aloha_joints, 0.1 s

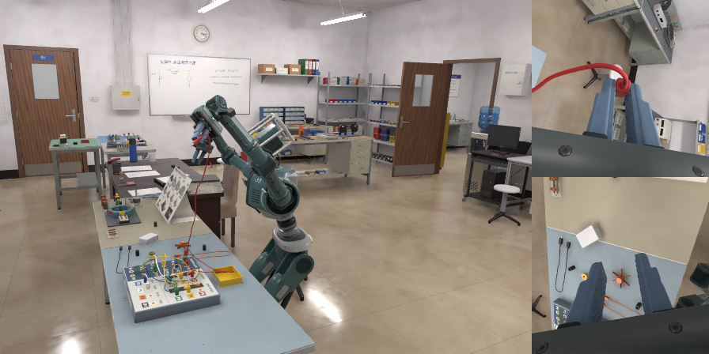R joints 114 69 -63 113 -80 113 106, 387 -329 400, 44 0 -90, -78 -50 -38, 30. L joints 146 41 -99 40 -135 94 -85, 465 612 661, 40 78 -48, 62 15 77, 12. Torso joints 353. Base. Camera 587 1904 846, -26 -94 -23, -97 26 2
[2.547, 0.722, -1.731, 0.691, -2.357, 1.649, -1.487, 0.11, 1.981, 1.198, -1.092, 1.966, -1.403, 1.980, 1.842, 0.27, 0.353, 0.000, 0.000, 0.000]

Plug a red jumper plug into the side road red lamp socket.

[2.548, 0.719, -1.731, 0.695, -2.358, 1.654, -1.485, 0.00, 1.979, 1.205, -1.091, 1.966, -1.403, 1.977, 1.836, 0.27, 0.353, -0.006, 0.025, 0.100]
